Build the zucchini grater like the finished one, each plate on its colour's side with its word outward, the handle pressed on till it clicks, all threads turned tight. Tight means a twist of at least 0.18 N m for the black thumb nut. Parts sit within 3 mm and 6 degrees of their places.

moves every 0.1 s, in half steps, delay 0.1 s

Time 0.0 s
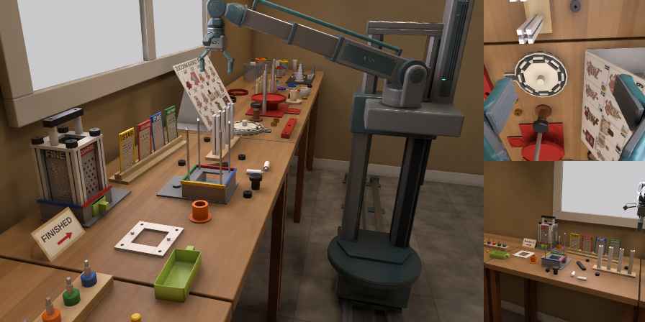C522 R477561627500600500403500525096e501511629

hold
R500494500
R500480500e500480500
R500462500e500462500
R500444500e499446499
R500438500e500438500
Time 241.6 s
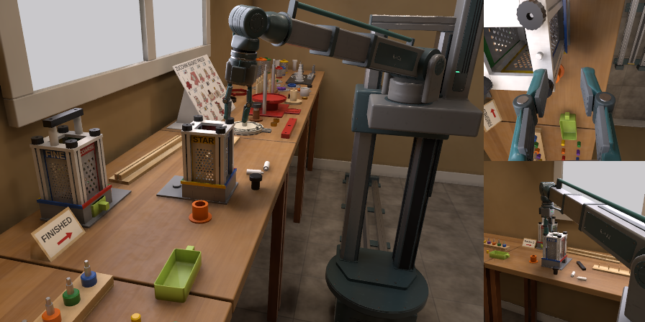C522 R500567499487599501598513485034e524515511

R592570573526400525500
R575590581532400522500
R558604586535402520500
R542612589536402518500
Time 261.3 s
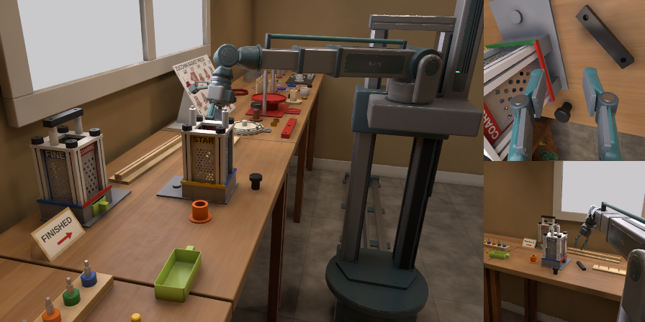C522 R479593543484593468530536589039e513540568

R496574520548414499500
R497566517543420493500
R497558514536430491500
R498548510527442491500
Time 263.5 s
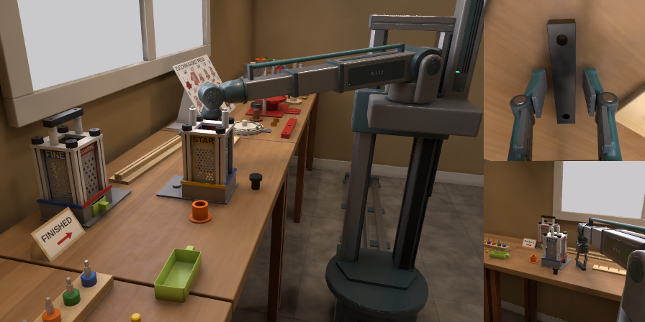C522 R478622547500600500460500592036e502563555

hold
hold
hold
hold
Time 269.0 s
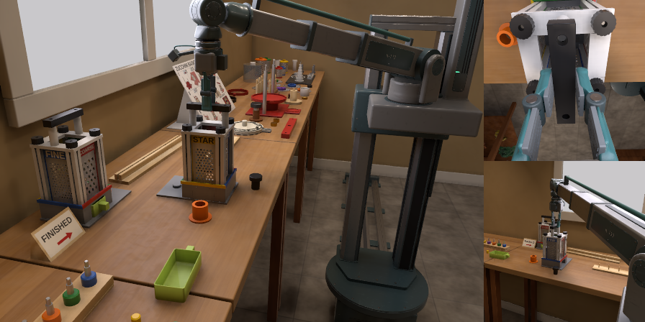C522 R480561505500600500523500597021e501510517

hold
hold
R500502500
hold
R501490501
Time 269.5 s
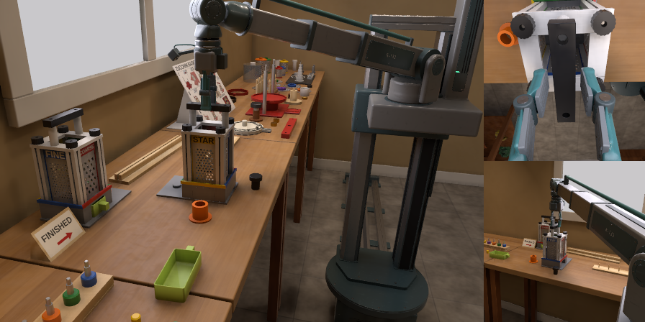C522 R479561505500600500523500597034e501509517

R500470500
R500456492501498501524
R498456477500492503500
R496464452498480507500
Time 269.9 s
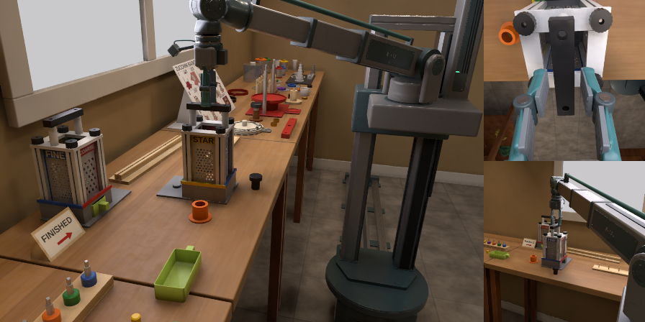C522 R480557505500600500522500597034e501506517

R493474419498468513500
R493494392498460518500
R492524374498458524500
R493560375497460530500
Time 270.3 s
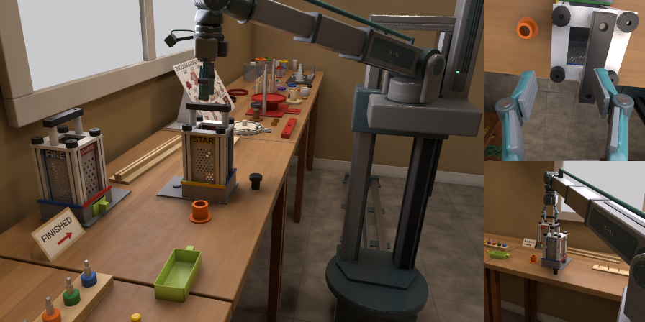C522 R479552494494600499507502600058e503502508

R496590387496466534500
R503612407497472535500
R511628427496476537500
R517638451496482534500
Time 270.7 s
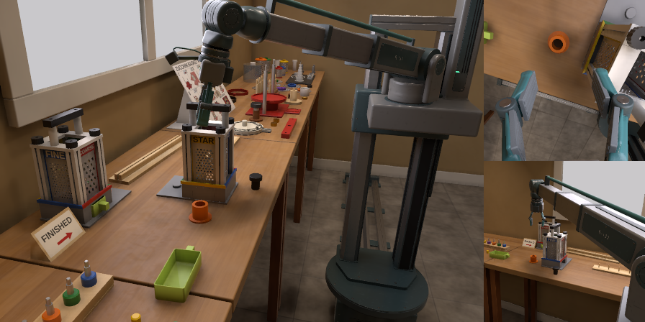C522 R478565474477597494486502599058e511514493

R522644477495486532500
R523640498496490528500
R521630514496492523500
R515612519497494517500
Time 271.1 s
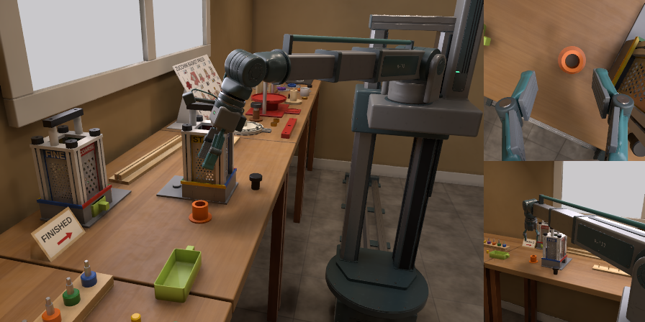C522 R481588468460591489476501597058e523538491

R509592522498496513500
R501572516
R491552508
R490534501
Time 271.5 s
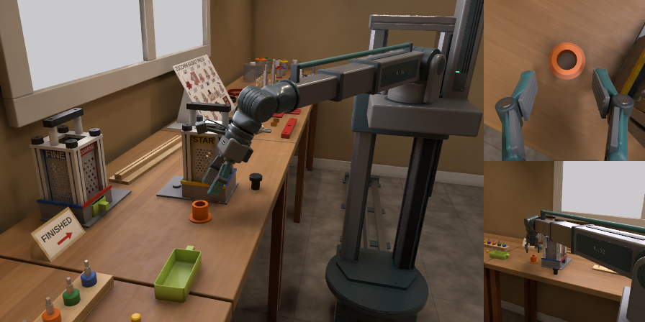C522 R483605471452587487473500596058e529555495

R492518500
hold
hold
R500500500
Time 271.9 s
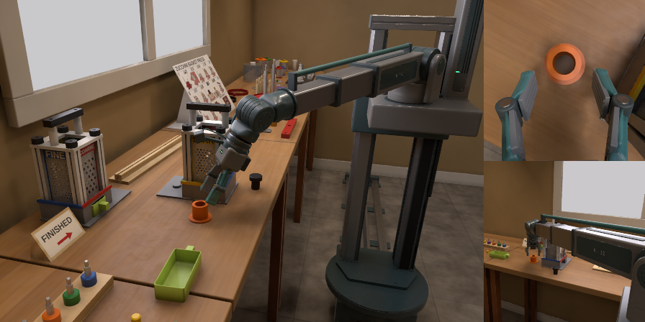C522 R482610471452587487473500596058e528559495

hold
R499502499
R493512498
R485526495
R479536495
R478540494
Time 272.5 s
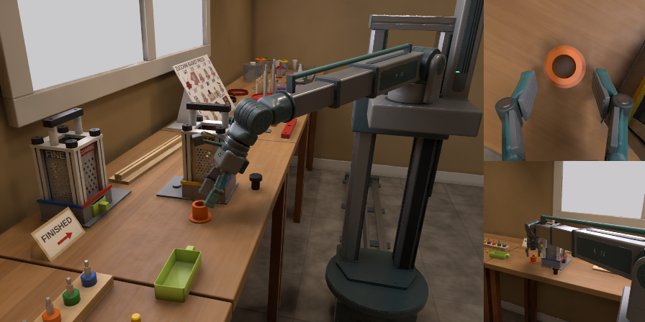C522 R480612471452587487473500596058e527560495

R480536494
R485530495
R490518498
hold
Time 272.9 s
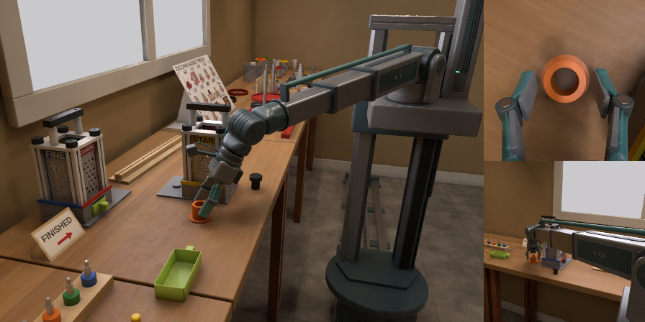C522 R477618470452587487473500596058e523566493

hold
R500500500500500500472
hold
hold
hold
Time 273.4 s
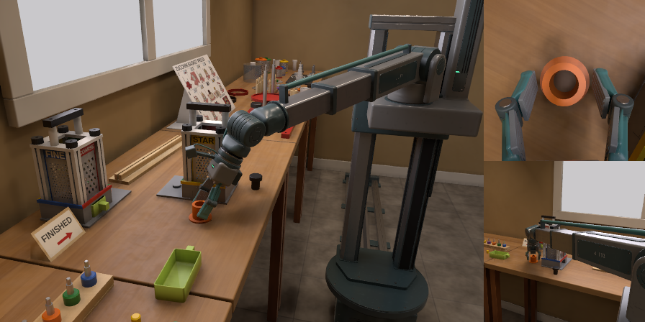C522 R477619470452587487473500596056e523566493

hold
hold
hold
hold
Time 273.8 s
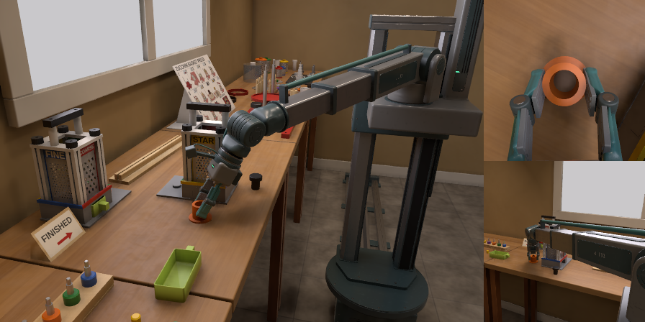C522 R477619470452587487473500596038e523566493

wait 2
R496482496500498500500
R492464488503494500500
R476440471504486499500
R459424453510476496500
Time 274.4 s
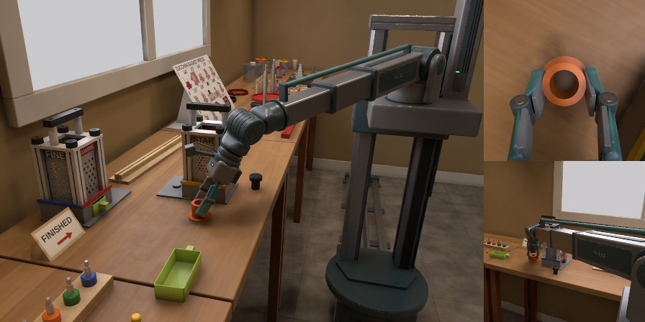C522 R476616469452587487472500596038e522564493

R439406440510464490500
R423392435510452485500
R408384449508442476500
R399386471503432468500
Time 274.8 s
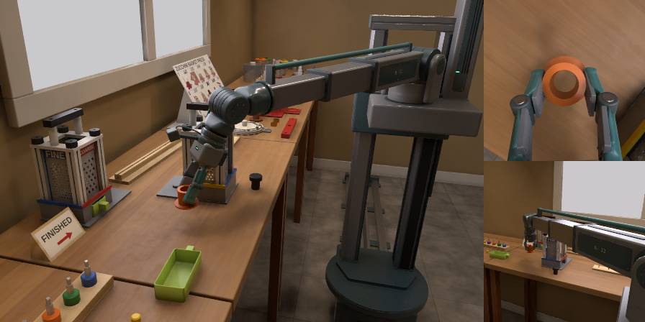C522 R468602460459590484455496589038e510550486

R393400514497420465500
R397420557491408464500
R414456602485402473500
R439492631481402479500
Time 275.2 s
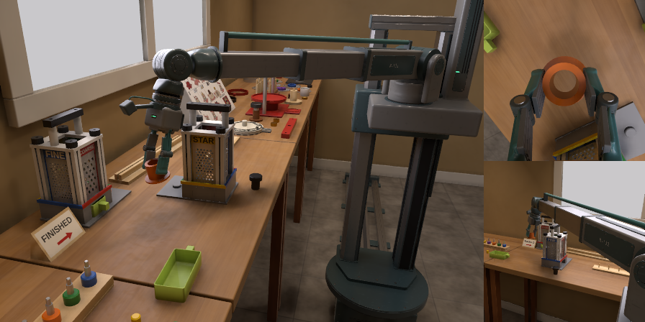C522 R450584460487595472422507562038e479532489

R469528646479408489500
R496554648477412499500
R522576641477416508500
R539588630477420513500
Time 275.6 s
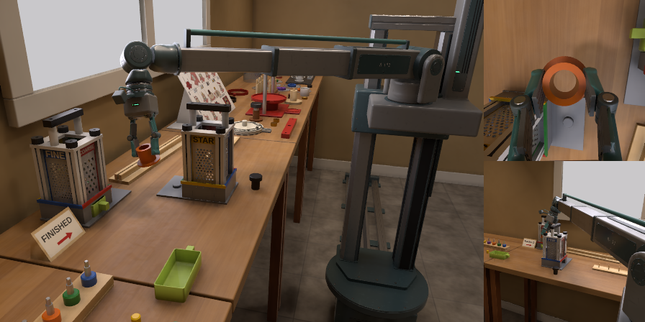C522 R442586483514591462402519511038e457536515

R550592615478426518500
R554588600479434519500
R549578580484444518500
R539566559487456515500
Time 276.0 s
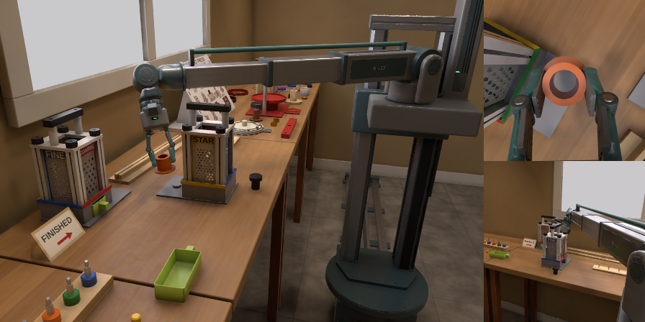C522 R450601503524588458407509466038e459551535

R526554536493472510500
R514544517
R504528504500496503500
hold
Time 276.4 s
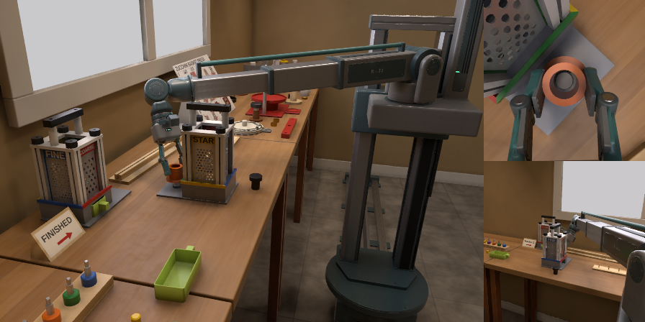C522 R455611511527587458415500447038e464560543

hold
hold
R500506500
R500516500
R500522500
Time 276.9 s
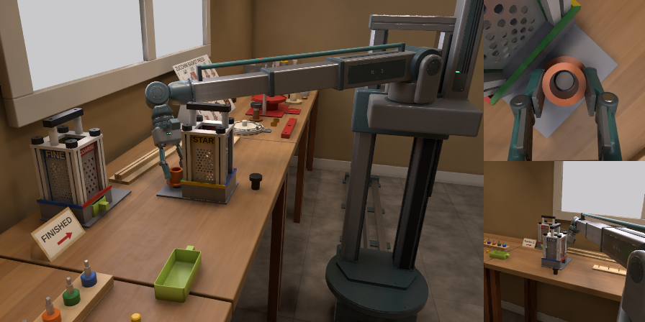C522 R455613511526587458415500447038e464562543

R500522500
hold
hold
hold
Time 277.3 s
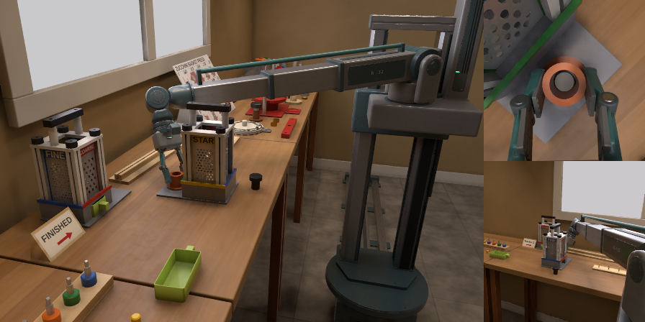C522 R455617511526587458415500447038e464565543

hold
R500502500500500500512
hold
hold
hold
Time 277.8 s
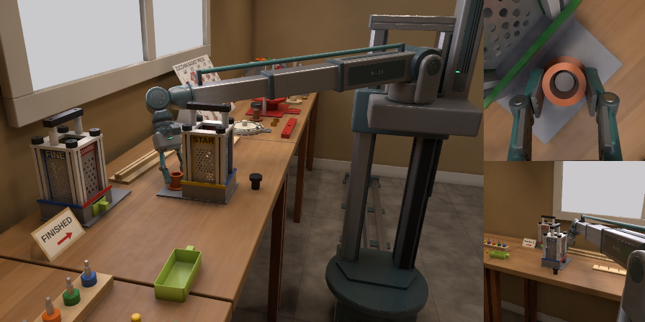C522 R455617511526587458415500447044e464565543

hold
hold
R497488506
R491470517
R489456526500500500506
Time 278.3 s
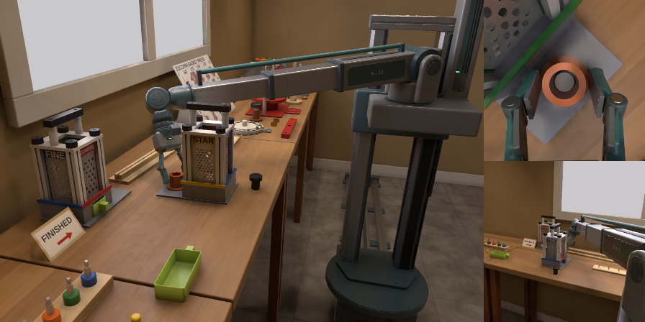C522 R455617511526587458415500447050e464565543

R492454535501502499500
R505460550503506497500
R523466572504512496500
R550470592507520493500
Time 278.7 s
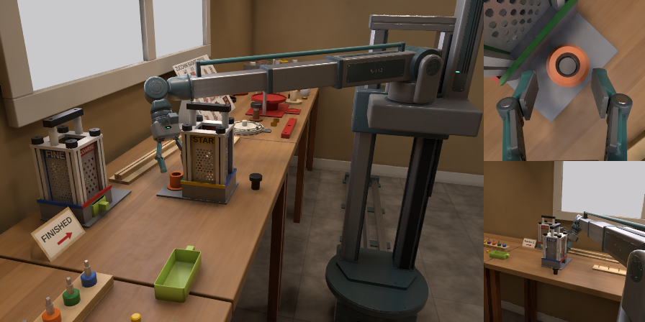C522 R453609517526587458415501448056e463559547

R580470601510526493500
R610474589513528496500
R634478562515528502500
R647484532517526506500
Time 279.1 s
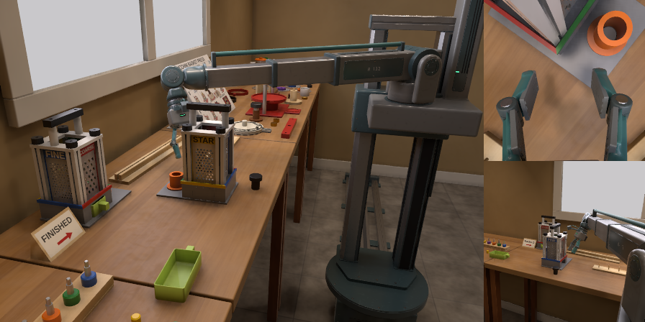C522 R465605532523588459409506460056e476553561

R654488504517524509500
R654492480518522511500
R650494459517520512500
R632498440517522512500
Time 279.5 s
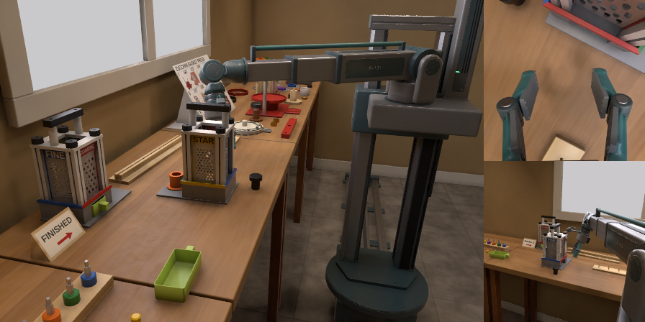C522 R490602536513593465403505475056e506549562

R606502423514526509500
R572508416511528506500
R538512418507528502500
R518520434504522502500
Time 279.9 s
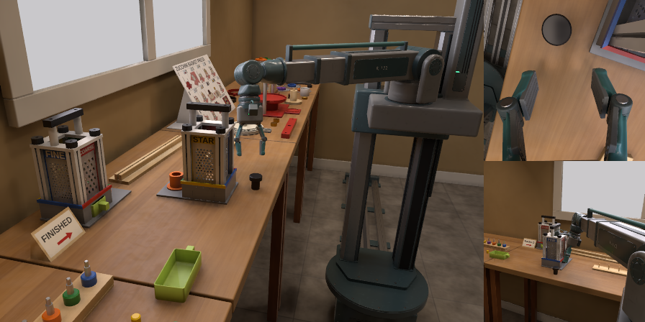C522 R510602524503596472401500489056e531547550

R506528456
R501526477500506500500
R500518492
hold
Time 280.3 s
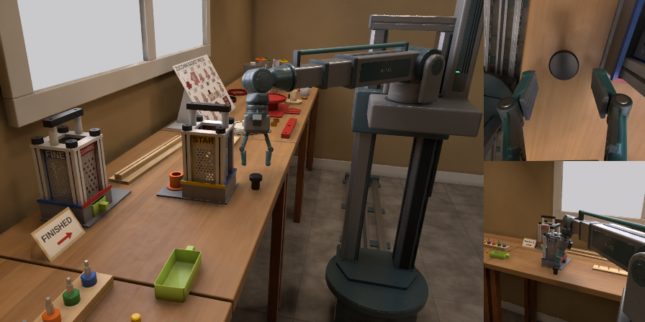C522 R512606515500597474400500499056e534550542

hold
hold
R500516497
R500534492
